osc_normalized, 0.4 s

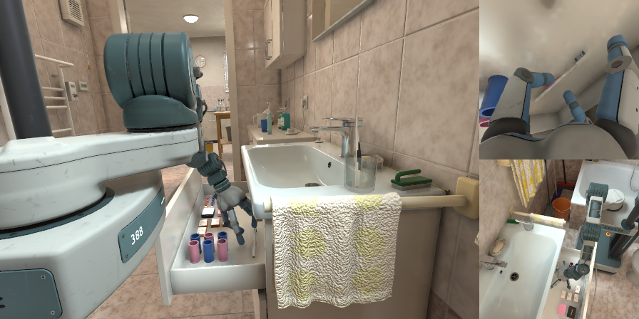R 331 512 560, 46 -13 -88, 86 -17 48, 32, tips 0 -26 157, 109 0 149, 0 25 157, -109 0 149. Camera 300 -293 995, 2 97 -22, 100 -3 -5

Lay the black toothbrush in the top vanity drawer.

[-0.308, -0.147, 0.512, 0.139, -0.260, -0.096, 0.57, 0.000, 0.004, 0.006, 0.059, 0.000, -0.045, 0.000, 0.000, 0.000, -0.059, 0.000, -0.045]
